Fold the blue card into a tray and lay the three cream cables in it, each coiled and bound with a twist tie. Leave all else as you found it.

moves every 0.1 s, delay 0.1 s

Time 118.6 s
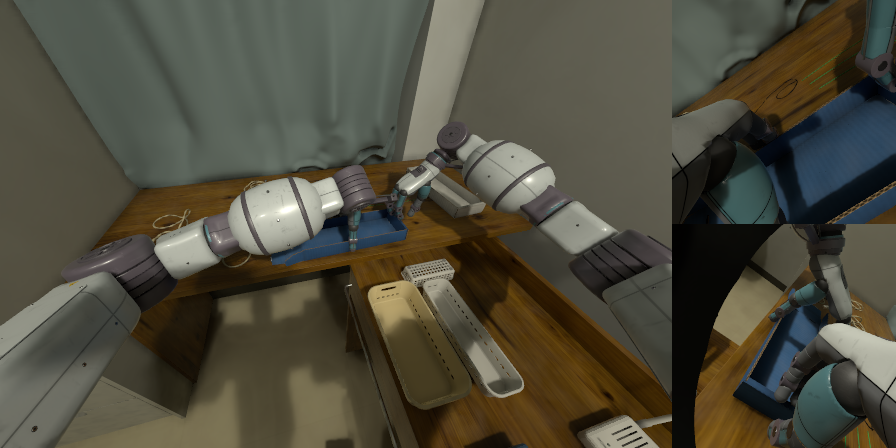C539 R558611399497600500404497473024t521536653i529577653m506584654e625577311 L507621386500600500523500403119t522515651i530368653m506373655e409580312 E491540

Ri501506502m500491500
hold
R505525502i500508503m500490500
R505527502i500509503
R506527502499501496500i500510503m499489500
Ri501511503
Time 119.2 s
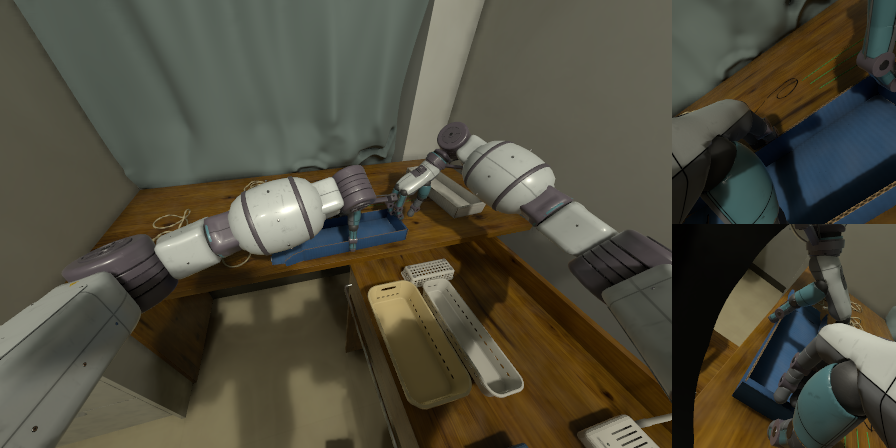C539 R557611399496600500404496473023t521536653i530575654m506583655e625578311 L507620386500600500523500403119t522514651i531368653m506373655e409580312 E491540

Ri501512503m500489499
Ri501513503m500488499
R505525502i501514503 Lt498460504m500512501
R505513502i501515503m500487498
R505498502i501516503
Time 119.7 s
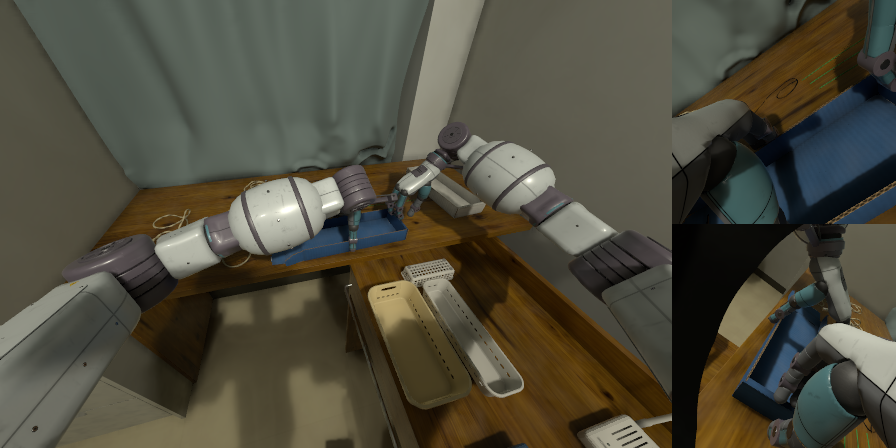C539 R557611399496600500404496472023t521536653i530576654m506583655e625578311 L507620386500600500523500403119t522514651i530368653m506373655e409580312 E491540

R504483502i501514503m500486497e503487503
R503473502i500502500m500485495
R501477500i499492498m500501499
R499491499i499490498m500509501
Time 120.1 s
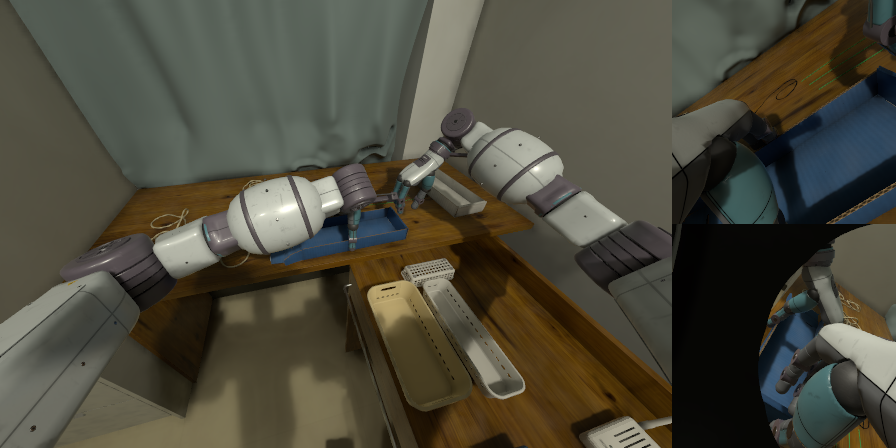C540 R559604398499600500404499473025t521536653i531591657m506570653e625573311 L507620385500600500523500403119t521514651i530369653m506373655e408579311 E491540

Rm500510502
R500502501
hold
Ri500499500
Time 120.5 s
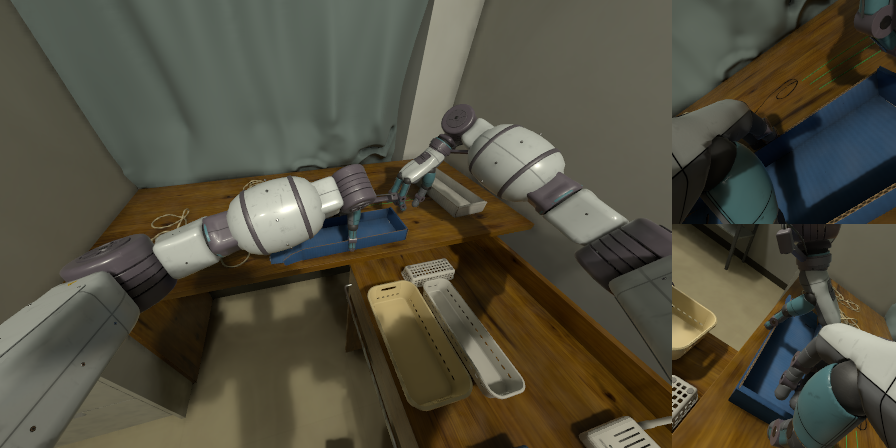C539 R558602398500600500404500474024t521536653i530581655m505580654e625572311 L507620385500600500523500403119t520514651i530369653m506373655e408579311 E491540

hold
R499502501
hold
Lt501461505
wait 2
R497500500500506500500t500497500i500503500m500504500 Lt501480504i499515504m500506501
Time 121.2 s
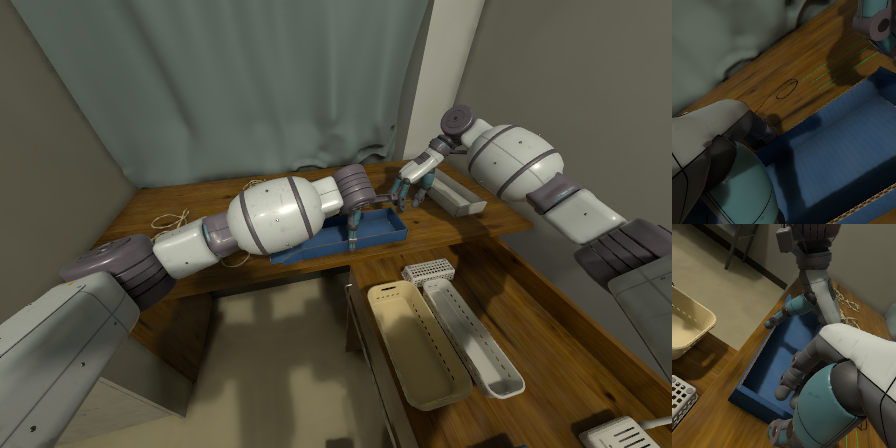C539 R558602398500600500404500474024t521536653i530580655m505580654e625572312 L507620385500600500523500403119t520515651i530369653m506373655e409579311 E491540

R494500499500511500500t500493500i500507500m500507500 Lt500499500i500500501m500499500
R492501498500513500500t500490500i500510500m500510500 Lt500500501i500499500
R492501499500513500500t500489500i500511500m500511500 Lt500501500
R492501499500514500500t500489500i500511500m500511500 Li500501500m500499500
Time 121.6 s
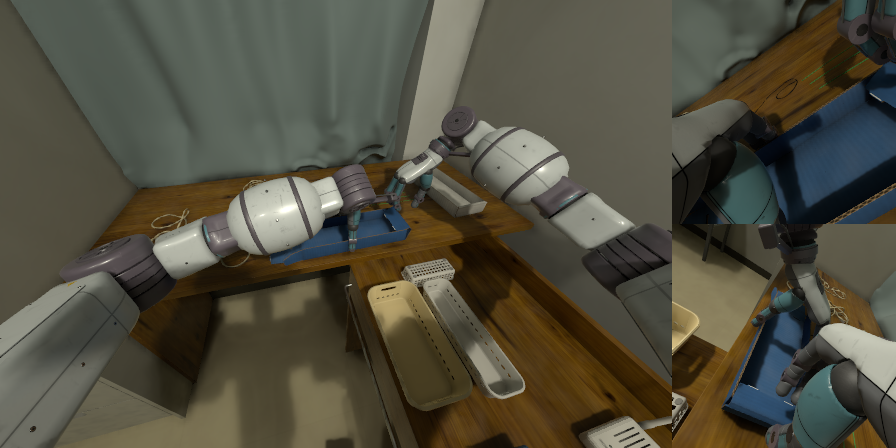C539 R556602398500600500401500488040t521528653i530588655m505588654e627573309 L507620385500600500523500403119t520518650i530365651m506372655e408580311 E491540

R492500499500514500500t500489500i500511500m500511500 Lt500499501i500501500
R493500498500514501500t500488500i500511500m500511500 Lt500501499i500495496m500495498
R493500499501513501500t500488500i500511500m500511500 L500502499t500504498i500492494m500491496
R494501499500514501500t500488500i500511500m500511500e510498491 L500500499t501506496i499490491m500489494
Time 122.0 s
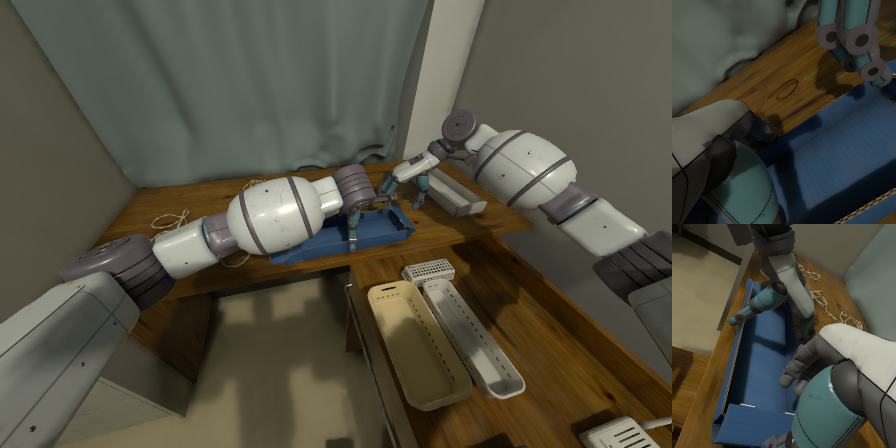C539 R553602397500600499400500506063t521517653i530600655m505600655e631574306 L507620385500600500523500403119t520522649i530365651m506370654e409579311 E491540

R494500499500515500500t500488500i500511500m500511500 L500497500t501508494i500485485m500488493
R495499499500515500500t500488500i500511500m500511500 L499493501t504510491i500482480m500489492
R496500498501516500500t500489500i500511500m500511500 L499491500500499500500t499507492i500487488
R498499499501517500500t500489500i500511500m501511500 L499488501t499501497i500500501
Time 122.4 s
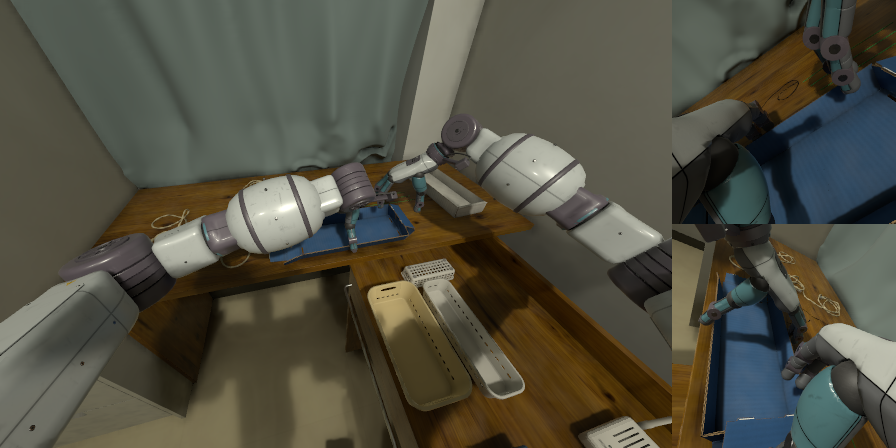C540 R550602397500600499404500527092t521502653i530614655m505614655e635574303 L507619385500600500523500403119t522531643i530348636m506356646e408579311 E491540

R498499499500517501500t501489499m501512500 L500487500500499500500t499500500i500502504m499500500
R497499499500517501500t501490497i500510497m500512498 L498486500500499500500t502503500i500506507m500501501e499491503
R496500499500518500500t500488495i500510495m500511496 L495486499500499500500i500507507e496490502
R491500498500519500500t500489495i500516493m500511495 L489486498500499500500t501497502i500502501m500501500
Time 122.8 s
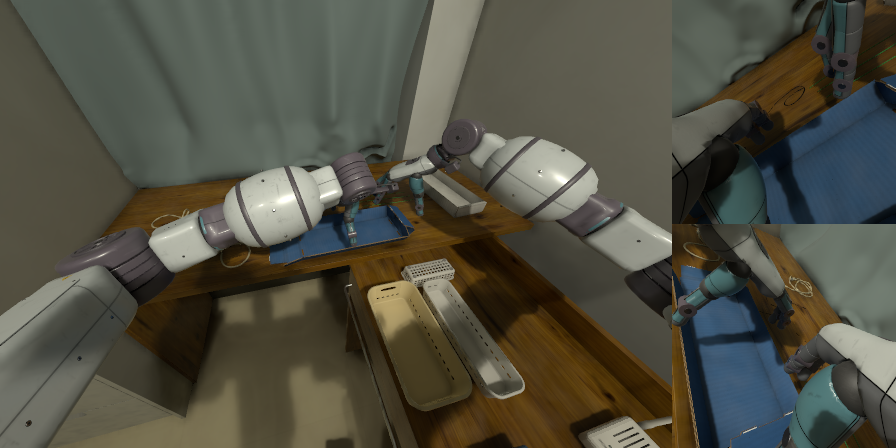C540 R549602397499600500414500550119t521488652i530626655m506629654e638574299 L506614385500600500524500403119t521530642i530346635m506353644e408577312 E491540

R485501496500518500500t500487493i500512493m500510494 L484488496500499500500t501485506i500504501m500505501
R478502494501518500500t500493496i500511494m500507496 L476491494500498500500t500501499i500502501m500501501
R472502492501518500500i500506495 L470493493500498500500t500501499i500504504m500502502
R466504490500519500500t500500499i500503497e489505510 L463496490500498500500t500505499i500506507e469497486
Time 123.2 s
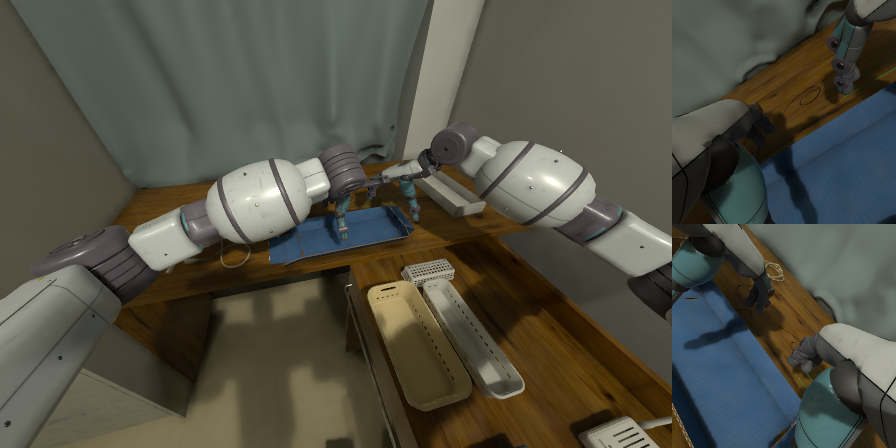C540 R542602395499600500433500574119t522474645i530640648m506641648e639574298 L498608383500600500527500404119t522525645i530351640m506356645e403574310 E491540

R460505489500519500500i500501499e482507515 L457498489499498500500t500494503i500502501m500503501e464497482
R455505488500518500500e475511519 L452499488499497500500t500478507i499511503m500509502e461498478
R451506486500518500500e469514522 L449501487t500501499i500502501m500499500e459499474
R451507486500518499500e464515524 L448501486500497500500t500498500i500504503m500500501e458499471
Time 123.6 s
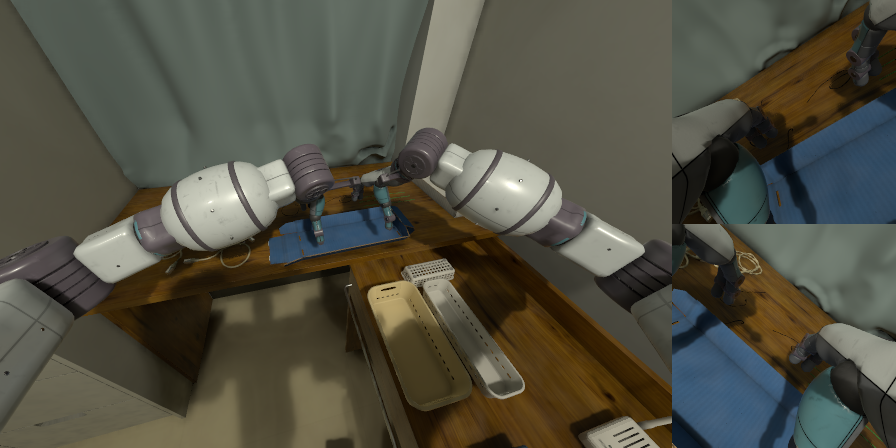C540 R525604390499600500455500589119t522475645i530642646m506642647e632577304 L480607379500600500530500405119t521516648i530359644m506362647e388574303 E491540

R454506487500517499500e462514524 L451501487t500491503i500509505m500502501e462498472
R470503492500511500500 L469501491t500507498i500497499m500498500
Lt500506498i500496498m500498499
L501500500t500513495i500493498m500496499
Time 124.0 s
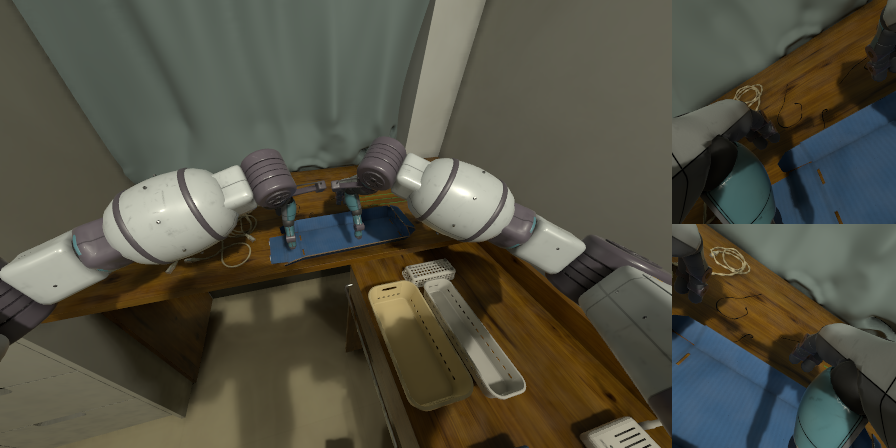C539 R510606386499600500473500596119t522475645i530642646m506642647e619582313 L464607374501600500532500405119t521513649i530364648m506361648e374573292 E492540

Lm500498499
hold
hold
R498500499 L498500500t500501500
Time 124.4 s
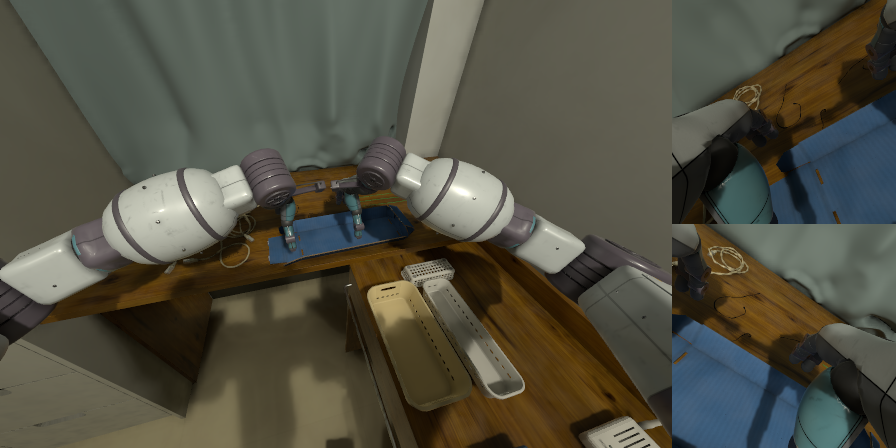C540 R510606386499600500474500596119t522475645i530642646m506642647e618582313 L464607374500600500532500405119t521526644i530357646m506357646e373573292 E491540

R499499499 L499499499
L499499498
hold
hold
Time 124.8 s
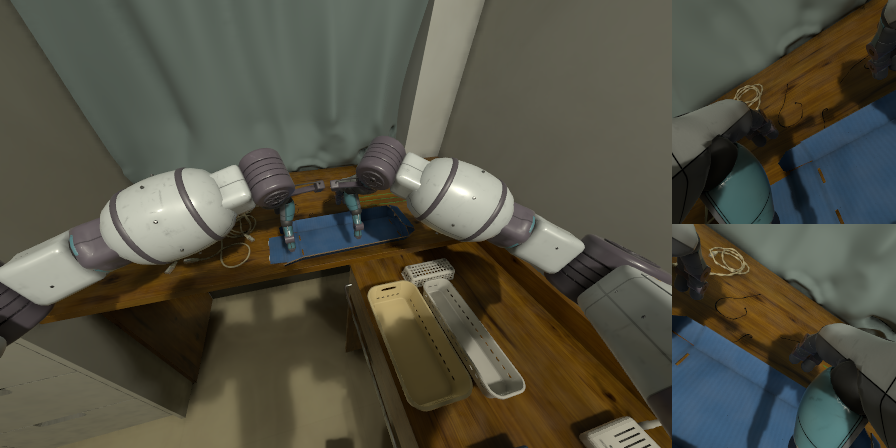C540 R510606386499600500474500596119t522475645i530642646m506642647e618582313 L463607374500600500532500405119t521527644i530357646m506357646e373573292 E491540

hold
R499504500t496497499i500503498m500503498
R499507499t497494497i500506495m500507495
R499509499499500499500t497490494i500510492m500510492
R499508499t500490492i500511491m500511491
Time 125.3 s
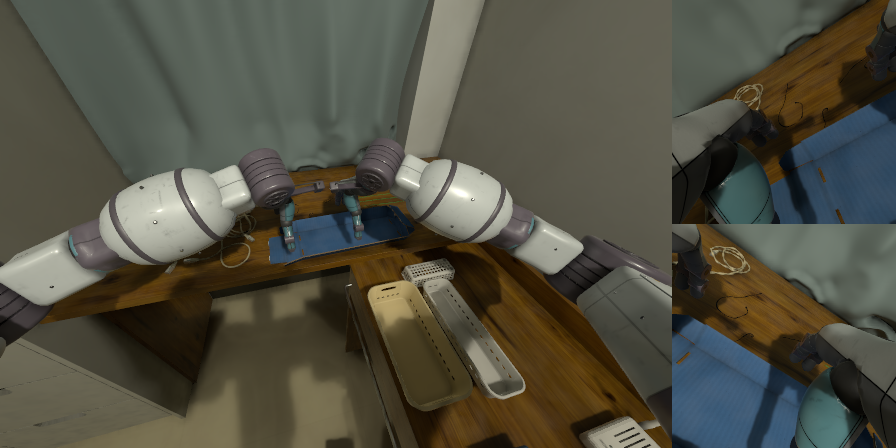C540 R509607386499600500474500596119t519472644i530644645m506645645e618583313 L463607374500600500532500405119t521527645i530357646m506357646e373573291 E491540

R498508499t503489490i500512490m500511490
R498509499499500500500t503492492
R499509499
R500510499499501500500i500501498
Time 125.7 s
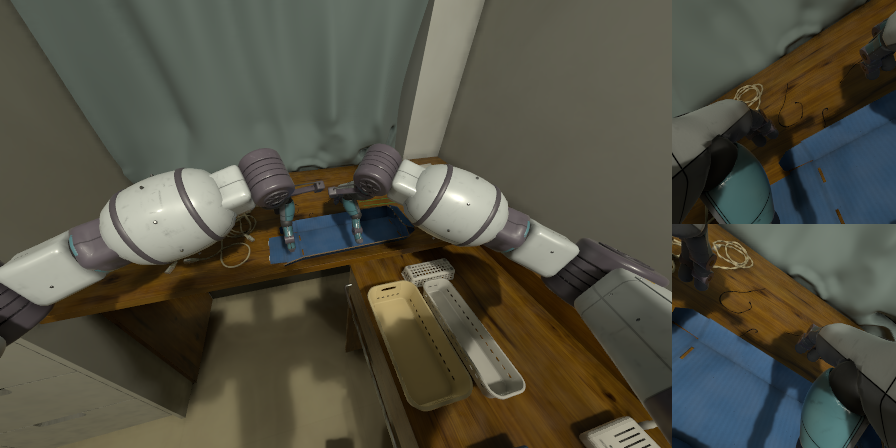C540 R509610385500600499474501596119t520460634i530656635m506657635e617584312 L463607374500600500532500405119t521527645i530357646m506357646e373573291 E491540

R500511499
R499514499499500499500t500500499
R499516499498500499500
R499518500498500500500
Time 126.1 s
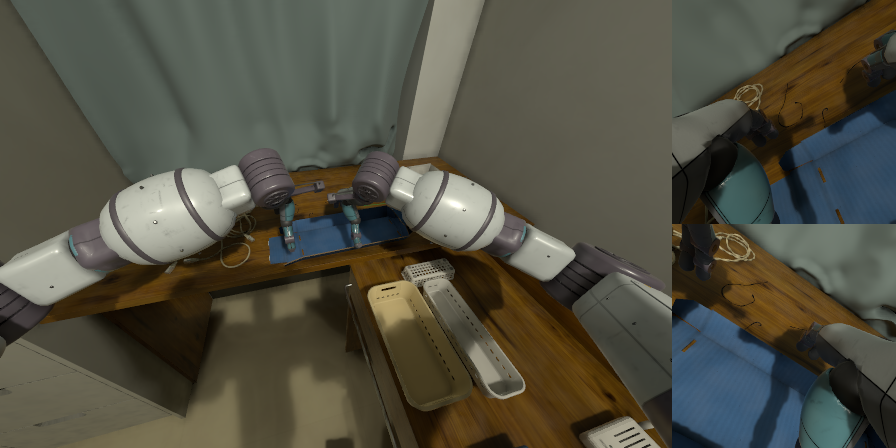C540 R509615385501600497474503597119t521456631i530658631m506659633e617587312 L463607374500600500532500405119t521527645i530357646m506357646e373573291 E491540

R500519500498500500500e501503497
R501518500498500499500t500502502i500499502m500498502
Ri500499501m500499501
R499502500t500508506i500495503m500496502 L500500500
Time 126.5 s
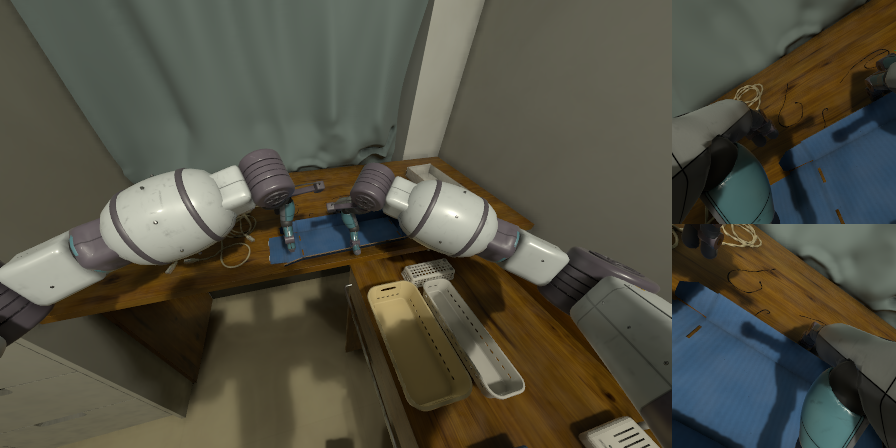C540 R509623385501600494475506597119t521457631i530659632m506659633e616589311 L463607374500600500532500405119t521527645i530357646m506357646e373573291 E491540

R499498501t500510507i500493503m500496501
R500498502t500506505i500497502m500498501
R500498502t501502502
R500498501
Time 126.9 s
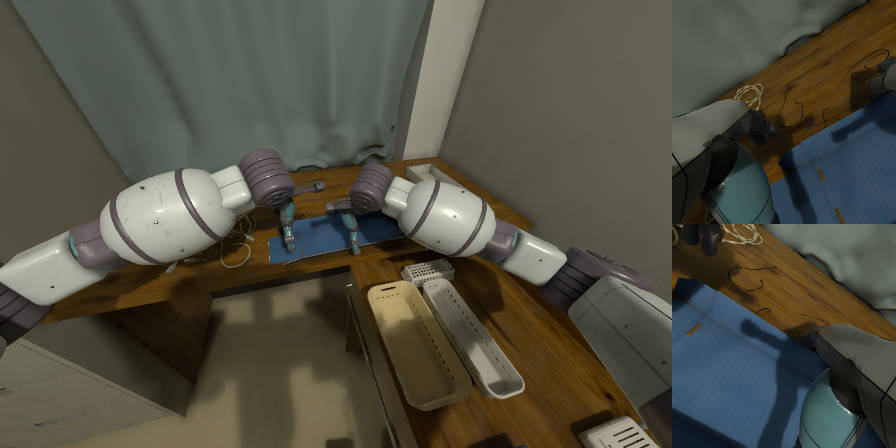C539 R509623385502600494474507596119t521461634i530654634m506655635e616588311 L463607374500600500532500405119t521527645i530357646m506357646e373573292 E491540

R500497501t500501500i500498501m500499501
R500497501
R500497501t500503501i500499501
R500497500t500503502i500499501m500499501
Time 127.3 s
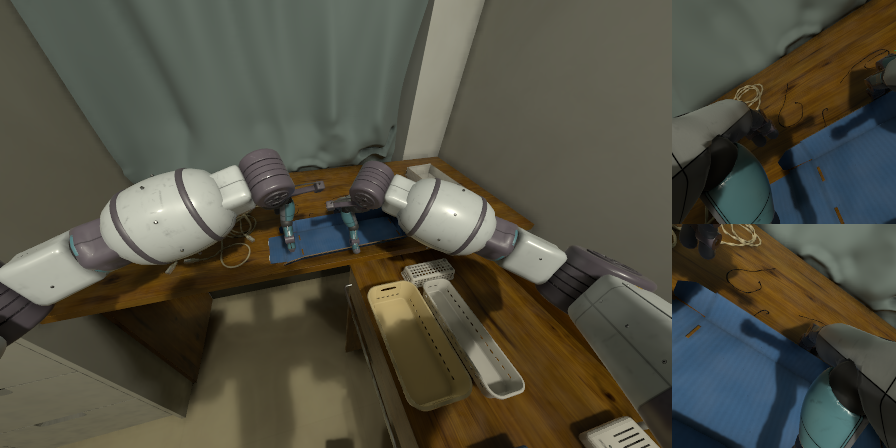C540 R509622385502600494475506596119t521462635i530654635m506655635e616588312 L463607374500600500532500405119t521527645i530357646m506357646e373573291 E491540

hold
R500498501t500503502i500498501m500499501
R500498501t500504502i500497502m500498501
R499498501501500501500t500504502
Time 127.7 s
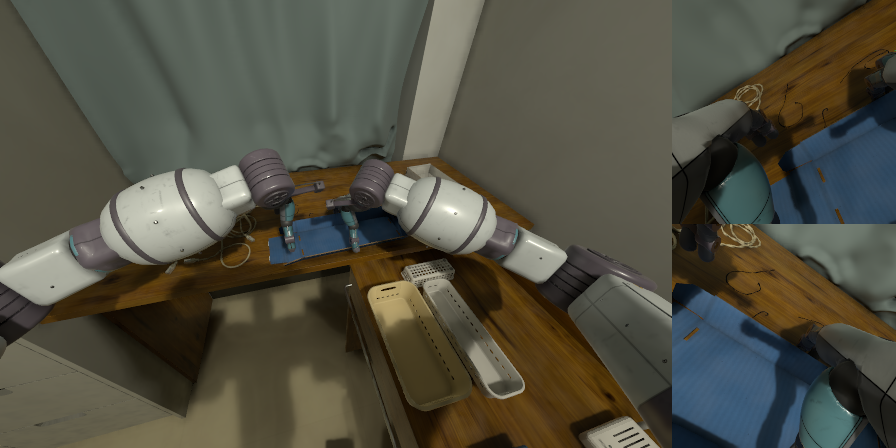C540 R509621386502600494475506596119t521465637i530653636m506654637e615588312 L463607374500600500532500405119t521527645i530357646m506357646e373573292 E491540

R499499500t500499500i500500501m500500501
R500499500501500500500t500499500
R500499500502500500500
R500499500t500501501i500499501m500499501
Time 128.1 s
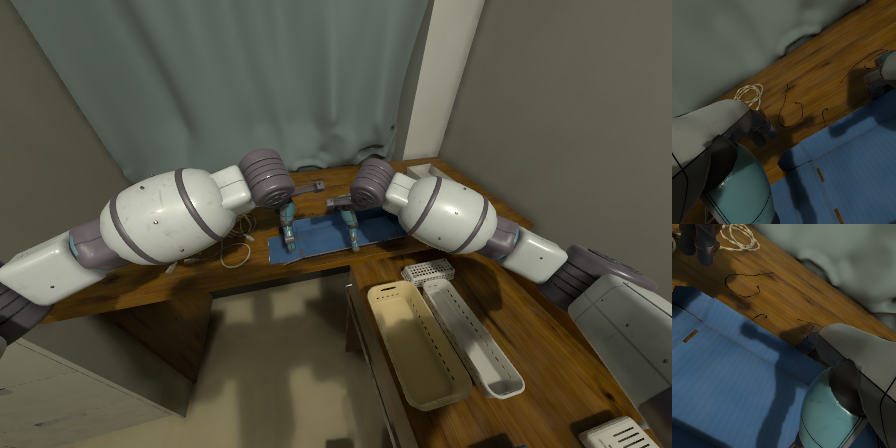C540 R508620386501600495475505597119t521466637i530652637m506653638e616588312 L463607374500600500532500405119t521527645i530357646m506357646e373573292 E491540

hold
hold
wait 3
R502500501
hold
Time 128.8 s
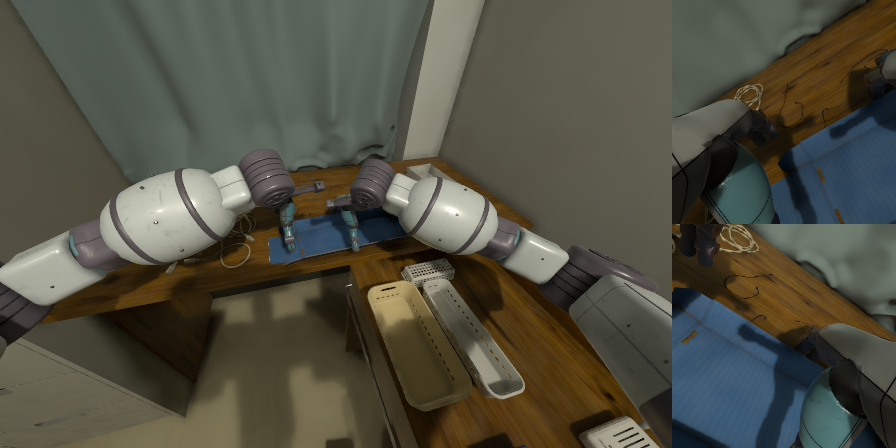C540 R508620386501600496474504597119t521466638i530652637m506652639e616588312 L463607374500600500532500405119t521527645i530357646m506357646e373573292 E491540

hold
hold
L502501501500507500500
R500501500 L504501502500515500500
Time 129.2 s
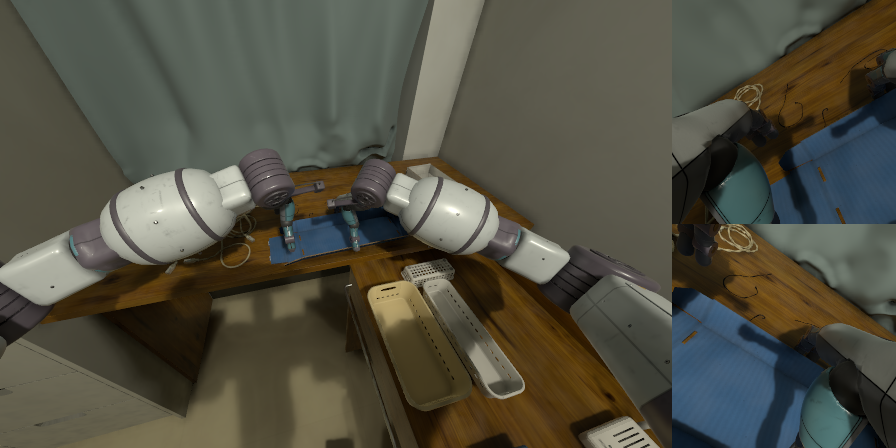C540 R509620386501600496474504597119t521466638i530652637m506652639e616588311 L463607374500600500532500405119t521527645i530357646m506357646e373573292 E491540

Rt500500499i500501499m500501499 L504502502500518500500
R500502500t500499499 L504502502500519500500
R500502500t500498498i500502498m500502498 L504502502501519500500
R500502500500499500500m500502498 L504501502501519499500e490496492
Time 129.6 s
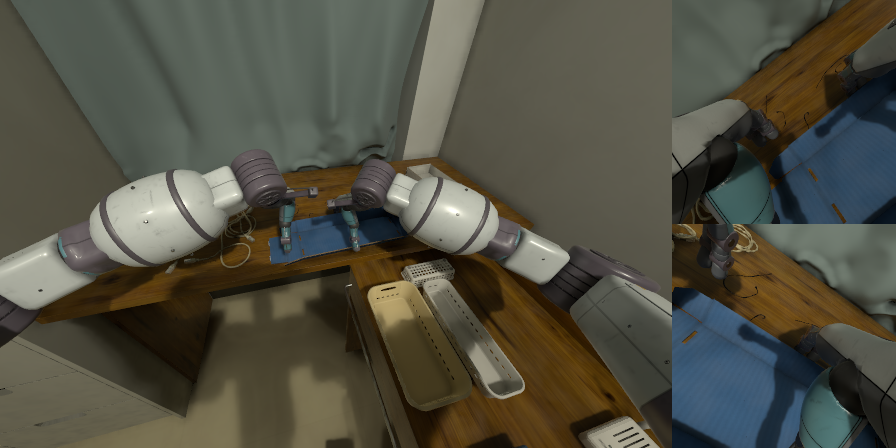C539 R509620386501600496474504597119t521466637i530653637m506653638e616588311 L465608375499600500509500400119t521527645i530357646m506357646e370573289 E491540

L504501502500518499500
R500502500t500499499 L503501502500518499500
R500502500501500501500 L504502502500519499500
L505502502500519499500
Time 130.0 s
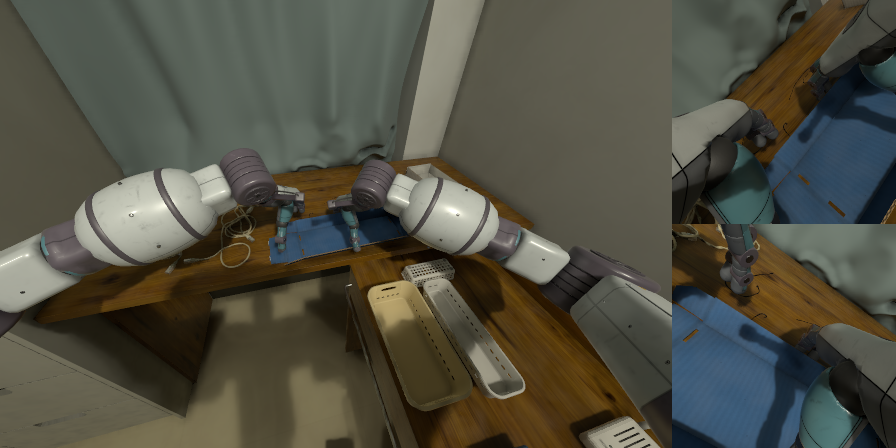C540 R509620386501600496474504596119t521464636i530654635m506655636e616588311 L467608375500600500482500402119t521527645i530357646m506357646e366571286 E491540

R500501500 L505502502500518499500
R499502500 L504502502500518500500e497496498
L504502502500519500500e497495499
R500502500t500501501 L504501502500519499500e499496500
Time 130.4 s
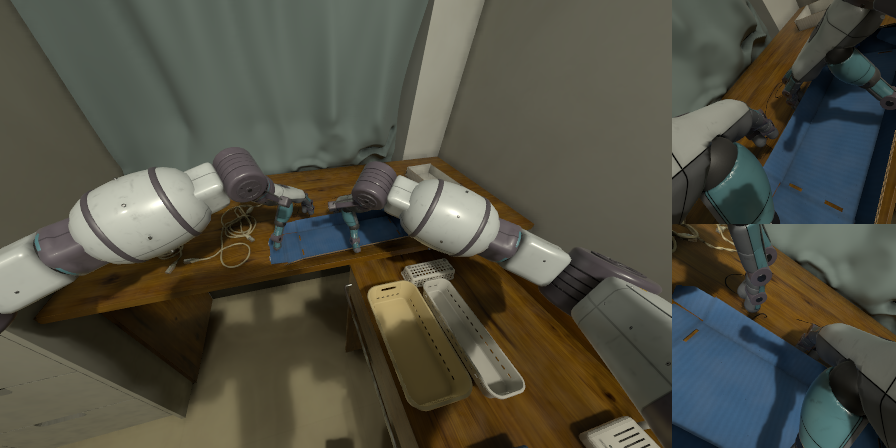C539 R509621386500600497474503596119t521463635i530654635m506655636e617588311 L469609376500600500456500410119t521527644i530357646m506357646e365570285 E491540

R500503501t501502501 L504502502500518499500
L504501503500518499500
R500503500 L504502502500518500500
R500503500501499500500t501503502 L504503502500518500500
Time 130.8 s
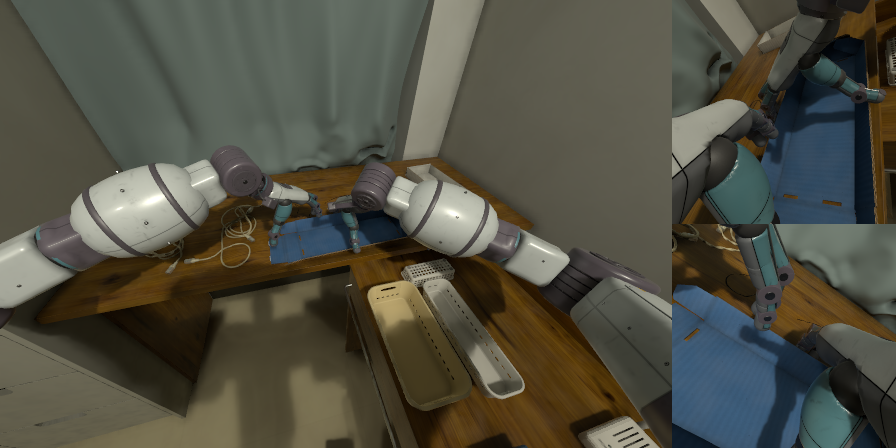C539 R509622386500600496473504596119t521462634i530654635m506655636e616589311 L471610377500600500433501426119t521527644i530357646m506357646e365570286 E491540

L504505502500516500500
R500503501 L504507502500514499500
R500504501t501504503i500499501 L503510502500512499500
Rt500504503 L502513502500509500500
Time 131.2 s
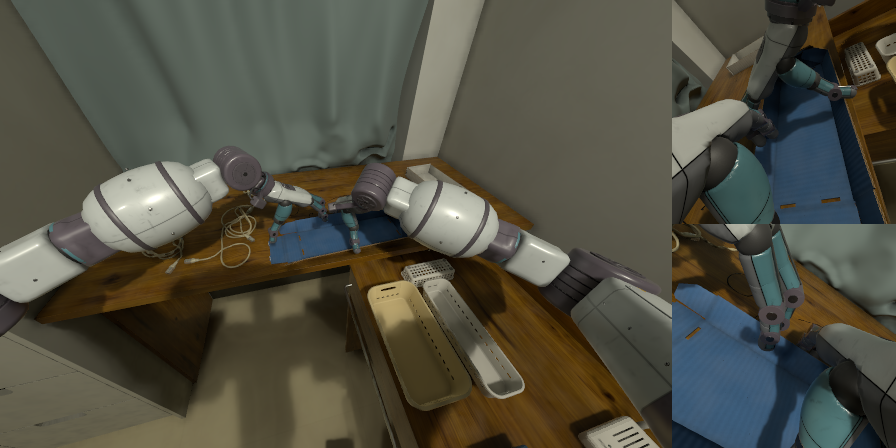C539 R508622386500600497473503596119t522462634i530655635m506655636e617589311 L472612378501600501417501444119t521527644i530357646m506357646e368571288 E491540

Rt500505503 L502516501500506500500e504504503
Rt500505503i500498501 L502518501500504500500
L501520502
Rt501506504 L501522501499501500500
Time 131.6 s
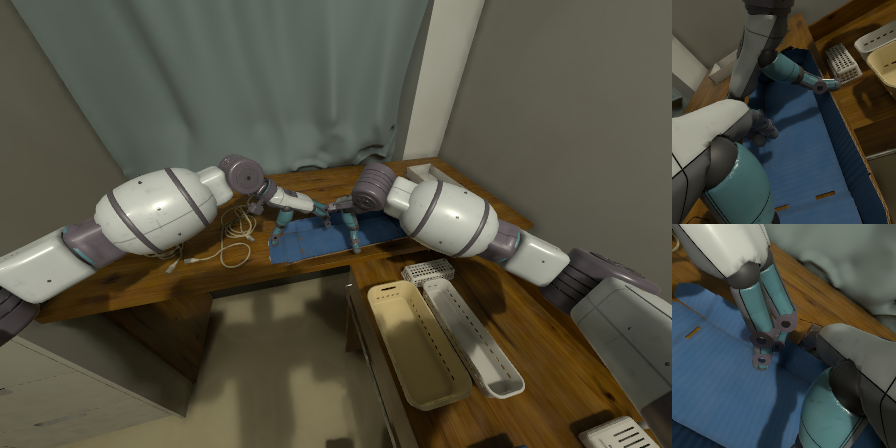C539 R508622386501600496473504596119t521462634i530655635m506655636e616589311 L473618378501600501412501453119t521527644i530357646m506357646e369573289 E491540

L501523501
R500503501 L500522501
R499502505500500500500i500497502 L500514501
R497501510t500506504 L499511500500500501500
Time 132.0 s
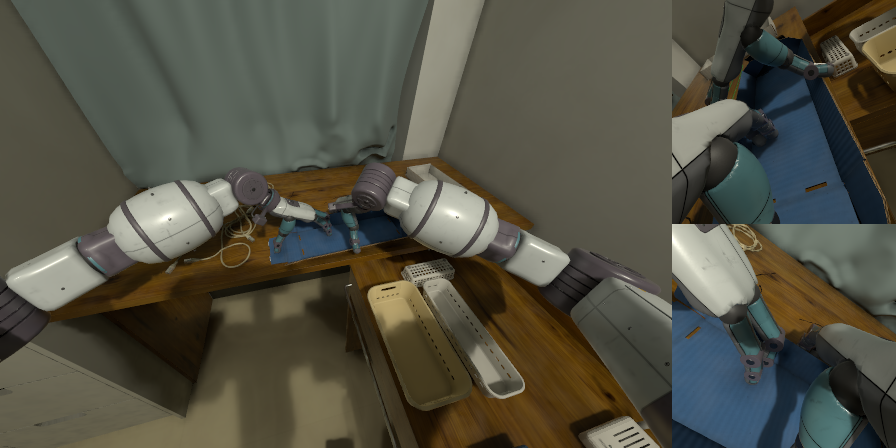C539 R508622386501600496473504596119t521463635i530655635m506655636e616589311 L474626378502600501411502454119t522528644i530357646m507357646e371577288 E491540

R496501514499500500500
R497502514i500501500
R498503510i500502499 Lm500500502
R499504506501501500500t500508505 Lt500499500
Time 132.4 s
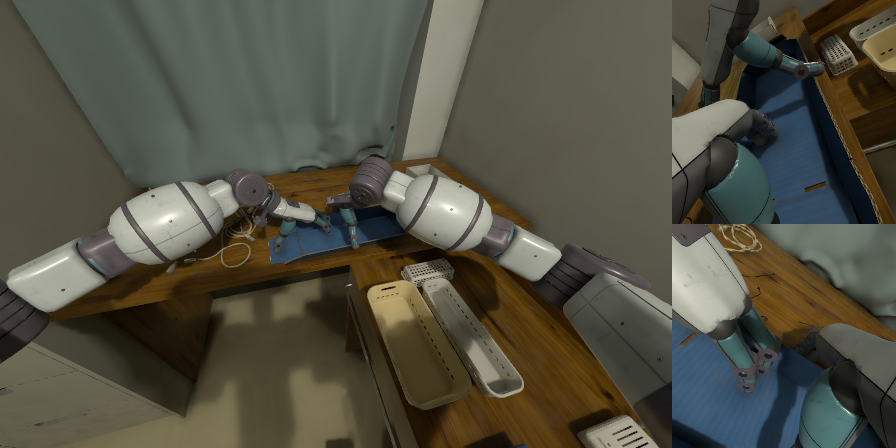C539 R507621390501600494472506596119t521462634i530652637m506655636e614588314 L474626379501600502411501454119t521527644i530357646m506357645e371578289 E491540

Lm499500502
hold
Rt501508506
Rt501501501i500499501m500500501 Lt501499500
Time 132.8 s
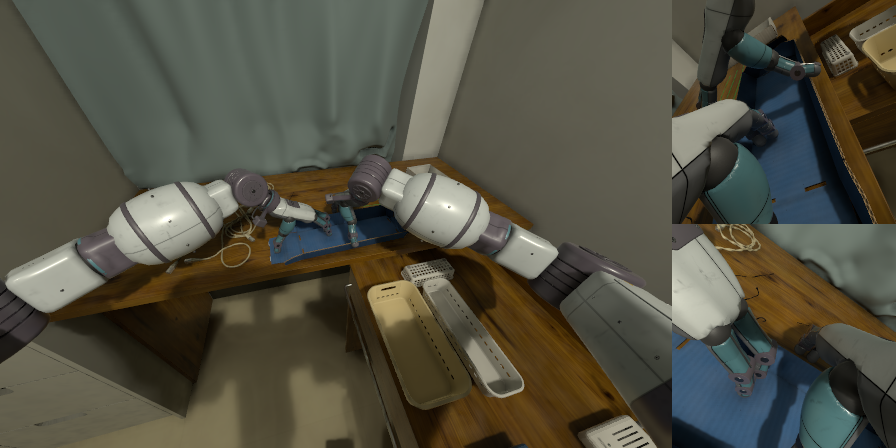C539 R507620391501600493473507596119t521463635i530654636m506655636e613588314 L474626379501600502411502454119t521527644i530357646m506356646e370578289 E491540

R504505504t501499499i500496504m500496504
R509505505t501498498i500492507m500492507
R512504504i500490509m500490509
R512504504t499500500i500489509m500489509
R512504503501499500500t499500500i500488508m500489508e511496494
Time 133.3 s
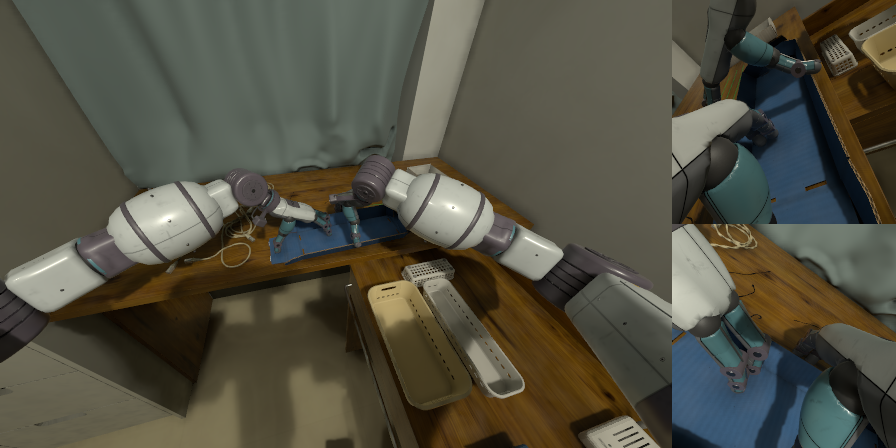C539 R510621391501600494473506596119t523459633i530649641m506650641e615588313 L474626379501600502411502454119t522527644i530357646m506356646e371577288 E491540

R511503503i500493504m500488507
R509503501t499504503i499493502m500499499
R504504499501500501500t499505504i499497501 Lm498501501
R502504498502500501500t499507505i499496502m500503498 Lt500500501
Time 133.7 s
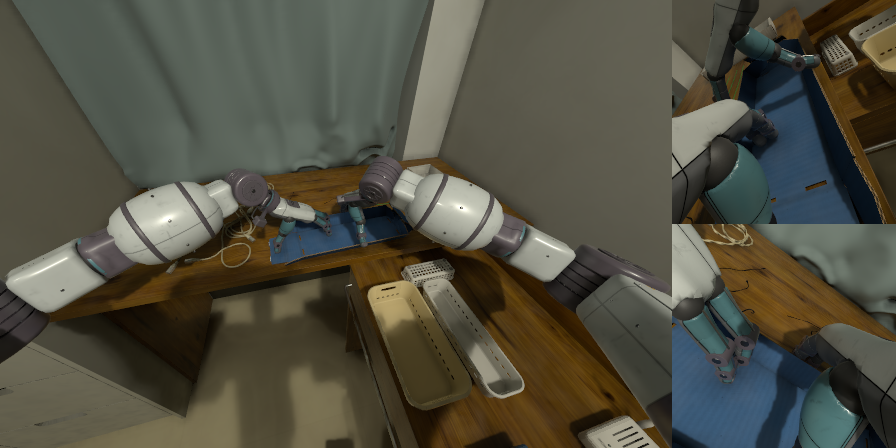C539 R514621392501600495473505596119t523459632i531640648m506636651e618587311 L474626379501600502411502454119t522527644i530357646m506356646e371578288 E491540

R502504498502500501500
R502504499502500500500
R502504499502500500500t499504503
R502505499502500501500
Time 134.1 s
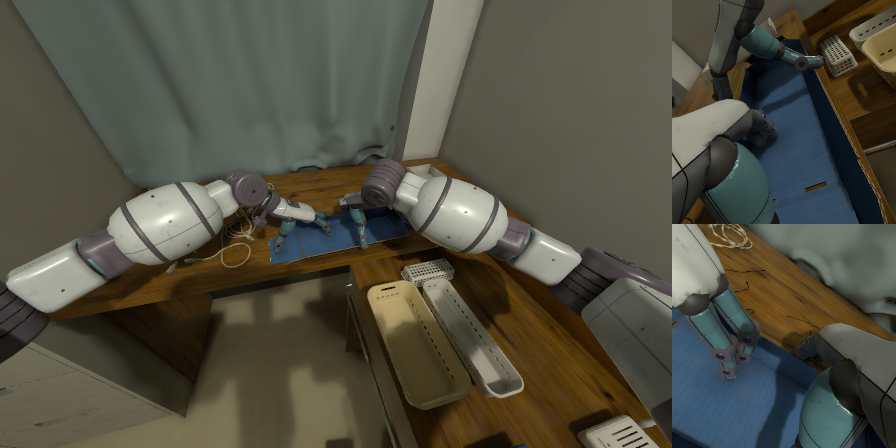C539 R514621390500600497473503596119t522462635i530639648m506639649e620587310 L474626379501600502411502454119t522528644i530357646m506357647e370578288 E491540

R502505499502500501500 Lt500498501
hold
hold
hold
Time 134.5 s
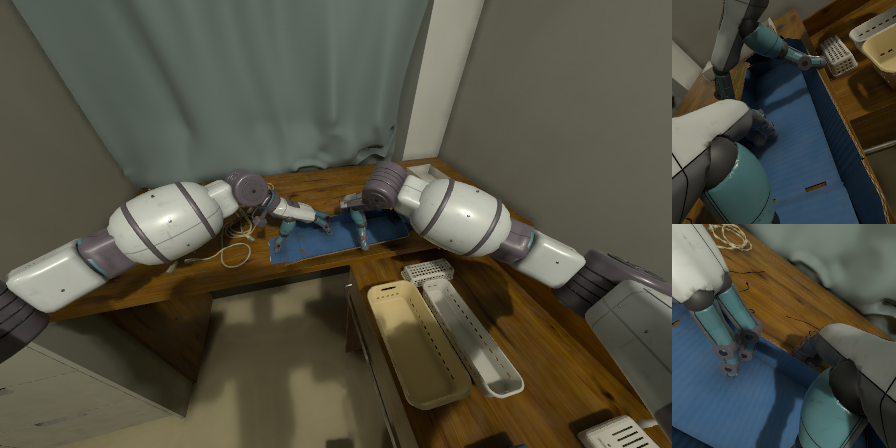C539 R515621389500600499473501596119t522462636i530639648m506639649e621587309 L474626379501600502411502454119t522528644i530357646m506357647e370578288 E491540

R502504500500500500500t500501501i499498501 Lt500497501
R502504499499500500500t501500500i500500501
R502504498498500500500t500499499i500501500m500501500
R502504498497499499500t500498498i500499500m500501499
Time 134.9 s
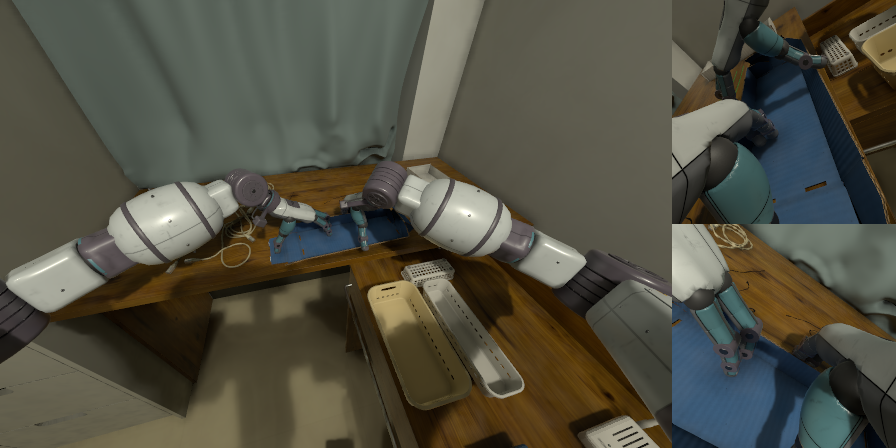C539 R515621389500600498473502596119t523462636i531641648m506639649e621587309 L474626379501600502411502454119t522528644i530357646m506357646e371578288 E491540

R502504497497499499500i499498500m500502499 Lm498500501
R502504497497500499500t500498498i499498500m500502498
R502504496t500495496i499502497m500506496
R502504495498500499500t499495496i499508491m500513490 Lt499497501
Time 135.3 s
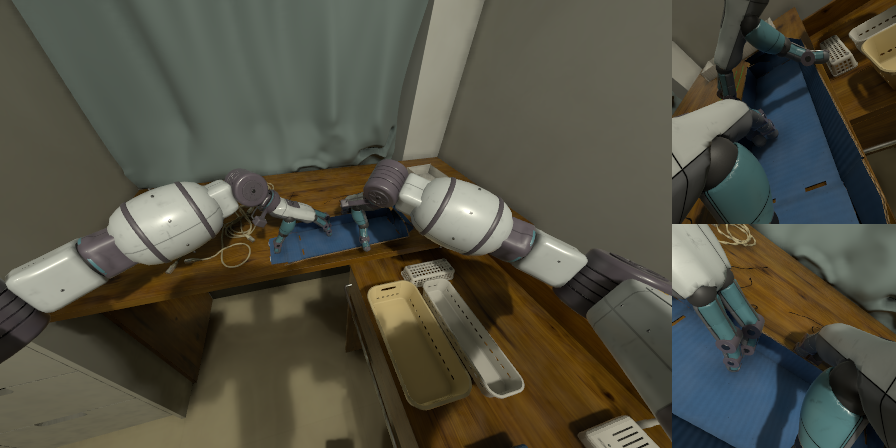C539 R516621387501600495472505596119t523460634i531645645m506641647e621587309 L474626379501600502411502454119t522527644i530357646m506357646e371578288 E491540

R502504494i498509488m500518485
R502503494i498514483m500513489
R502503494i499512485 Lt499497501
R502503495i500509489m500502498
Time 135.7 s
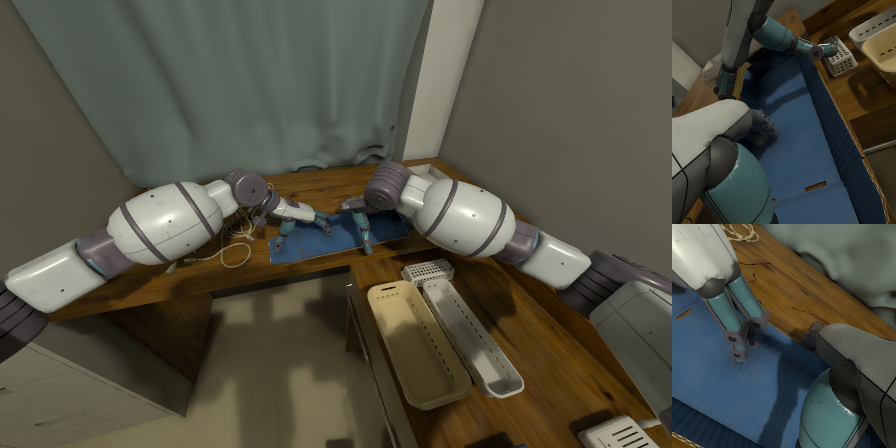C539 R516622384502600494472506596119t522456630i529658630m506658633e622587308 L474626379501600502411502454119t521527644i530357646m506357646e370578288 E491540

Ri500504495
Ri500501500 Lt499497501
Ri500498506m500498501
Ri500495508m500497501
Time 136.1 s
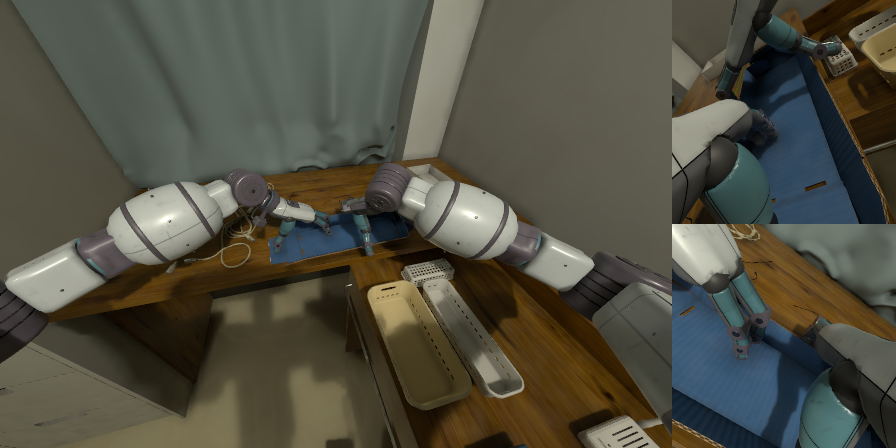C539 R517622383502600494472506596119t522456630i529665622m506661631e623587307 L474626378501600502411502454119t521527644i530357646m506356646e370578288 E491540

Rt500502502m500498501
Rt500506505
Rt500508509
Rt500511509i501497503
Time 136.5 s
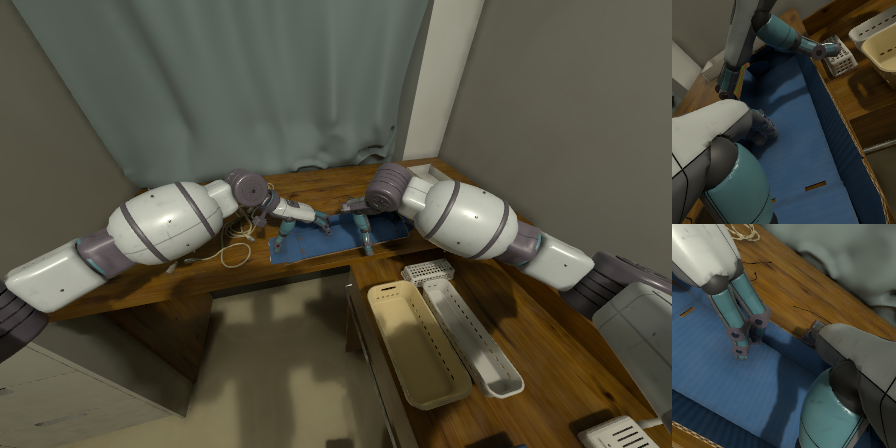C539 R517622383502600494472506596119t522459633i529662628m506660632e623587307 L474626378501600502411502454119t521527644i530357646m506356646e370578288 E491540

Rt500511508
Rt500511507
hold
Ri500497502
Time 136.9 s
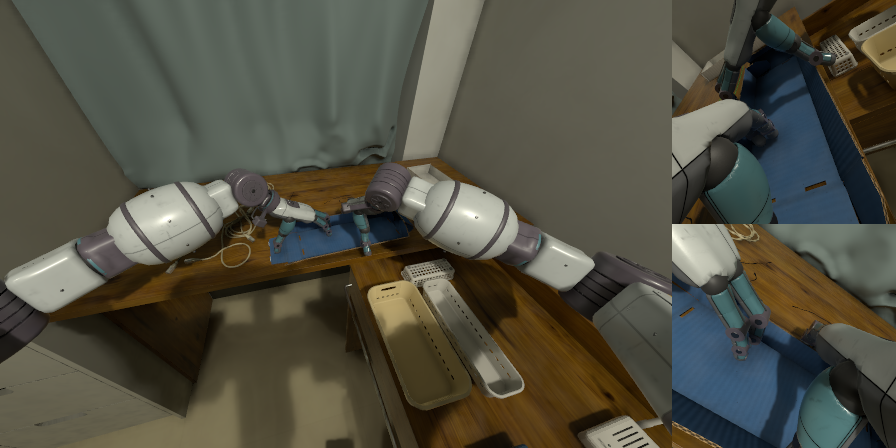C539 R517622383502600494472506596119t522472643i530662628m506660632e623587307 L474626378501600502411502454119t521527644i530357646m506356646e370578288 E491540

hold
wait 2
Rt500496499i500496503m500498501
Rt500501499i500490506m500495502 Lm498501501
Rt500514505i499484510m500491504
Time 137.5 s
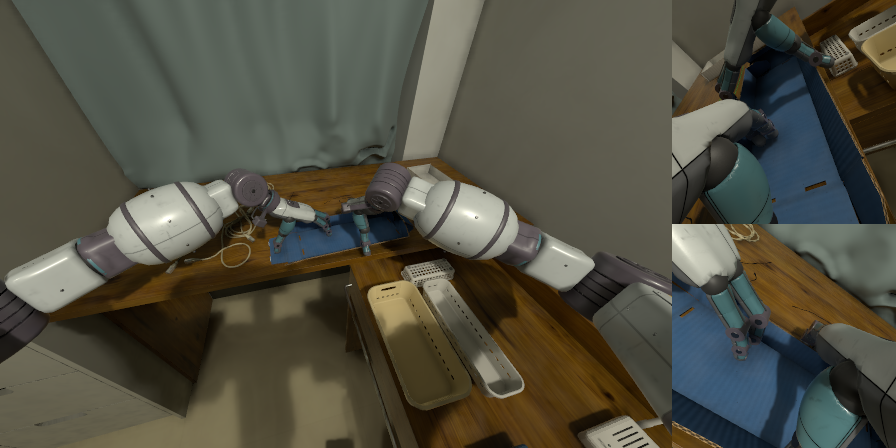C539 R517622383502600494472506596119t522473645i530662629m506660632e623587307 L474626378501600502411502454119t521527644i530357646m506356646e370578288 E491540

Rt501525508i499479511m500489504
Rt501522507m500491503
Rt501519506i500484507m500492503
Lt500497501
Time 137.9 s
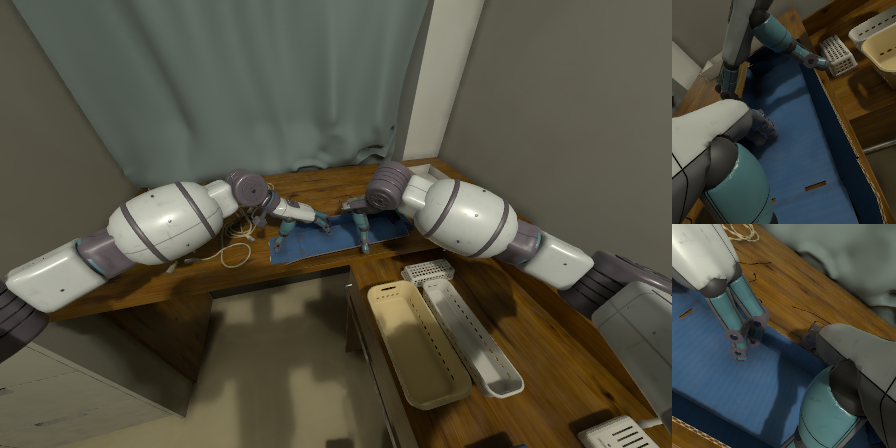C539 R517621384502600493472507596119t522483648i529653634m506654635e623587308 L474626378501600502411502454119t521527644i530357646m506356646e371578288 E491540

Ri500485507m500492503
R501506499t500513504i500484507m500492503
Rt499511503i500483508m500491504 Lm498502502
Rt499511502i500483508m500491504
